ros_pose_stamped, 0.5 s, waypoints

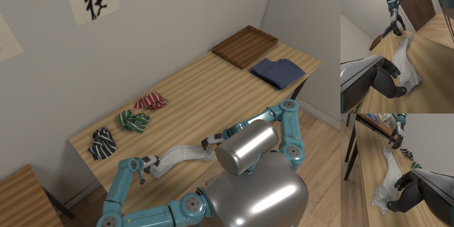R 403 -61 65, 5 7 -100, 56 83 9, 45, tips 15 17 124, 21 77 125, 4 77 125. L 440 281 65, 3 -8 -100, -36 93 -9, 38, tips 15 -21 124, 21 -74 125, 4 -74 125. Base. Camera -116 420 1223, 57 -26 -78, -43 -90 -2
right_pose: {position: {x: 0.4035, y: -0.0606, z: 0.0653}, orientation: {x: 0.291, y: 0.956, z: 0.042, w: 0.012}}
right_gripper: {position: 0.0446}
right_thumb: {thumb_x: 0.0151, thumb_y: 0.0171, thumb_z: 0.1243}
right_index: {index_x: 0.0213, index_y: 0.0766, index_z: 0.1255}
right_middle: {middle_x: 0.0039, middle_y: 0.0767, middle_z: 0.1254}
left_pose: {position: {x: 0.4398, y: 0.2811, z: 0.0651}, orientation: {x: -0.186, y: 0.982, z: -0.042, w: 0.007}}
left_gripper: {position: 0.0381}
left_thumb: {thumb_x: 0.0147, thumb_y: -0.0205, thumb_z: 0.1241}
left_index: {index_x: 0.0209, index_y: -0.0735, index_z: 0.1250}
left_middle: {middle_x: 0.0039, middle_y: -0.0738, middle_z: 0.1251}
base: {forward: 0.0000, left: 0.0000, turn_left: 0.000}

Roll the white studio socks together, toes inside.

right_pose: {position: {x: 0.4038, y: -0.0603, z: 0.0779}, orientation: {x: 0.291, y: 0.956, z: 0.042, w: 0.012}}
right_gripper: {position: 0.0450}
right_thumb: {thumb_x: 0.0149, thumb_y: 0.0165, thumb_z: 0.1243}
right_index: {index_x: 0.0213, index_y: 0.0770, index_z: 0.1254}
right_middle: {middle_x: 0.0039, middle_y: 0.0769, middle_z: 0.1253}
left_pose: {position: {x: 0.4401, y: 0.2820, z: 0.0778}, orientation: {x: -0.186, y: 0.982, z: -0.042, w: 0.007}}
left_gripper: {position: 0.0457}
left_thumb: {thumb_x: 0.0147, thumb_y: -0.0163, thumb_z: 0.1241}
left_index: {index_x: 0.0209, index_y: -0.0777, index_z: 0.1250}
left_middle: {middle_x: 0.0039, middle_y: -0.0776, middle_z: 0.1250}
base: {forward: 0.0000, left: -0.0001, turn_left: 0.000}
